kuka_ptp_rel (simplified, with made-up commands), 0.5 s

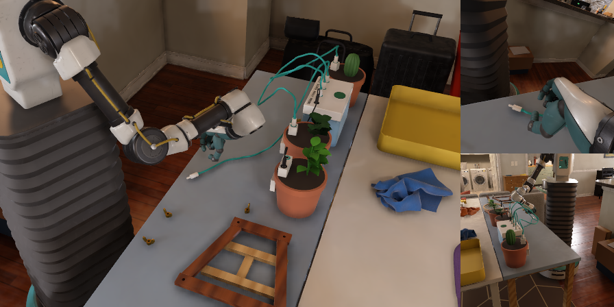R joints 10 30 86 73 -105 -63, 330 -282 872, -35 8 -93, 22 97 0, 15, tips 17 26 107, 18 68 108, 6 44 74, -10 40 66, -21 39 59. Torso joints 451. Base. Camera -434 -1177 1844, 54 56 -63, 73 -68 2

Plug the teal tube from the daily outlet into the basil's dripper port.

PTP_REL {A1 0.62, A2 -1.83, A3 -3.12, A4 -1.49, A5 -1.84, A6 -1.15}
GRIP(15.3)
